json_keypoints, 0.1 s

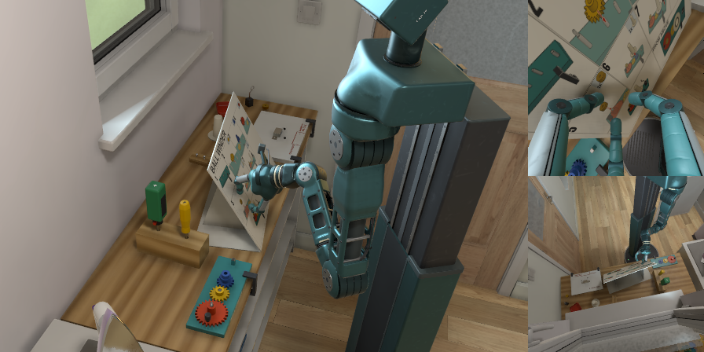R 216 -332 950, 25 -52 -82, -85 28 -44, 43, tips 0 -29 153, 26 15 152, -26 15 153. Base. Camera 506 835 1927, -21 -77 -60, -97 22 6
{"arm": {"points": [185.6, -270.3, 1048.5, 242.6, -341.0, 964.0, 188.5, -323.2, 936.3], "thumb": [0.0, -29.5, 152.6], "index": [26.1, 15.1, 152.2], "middle": [-26.2, 15.1, 152.6]}, "base": [0.0, 0.0, 0.000]}

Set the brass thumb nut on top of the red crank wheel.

{"arm": {"points": [208.9, -275.9, 1048.0, 261.8, -350.8, 964.2, 208.4, -329.7, 936.1], "thumb": [0.0, -31.4, 153.4], "index": [25.8, 15.4, 152.3], "middle": [-26.0, 15.3, 152.6]}}
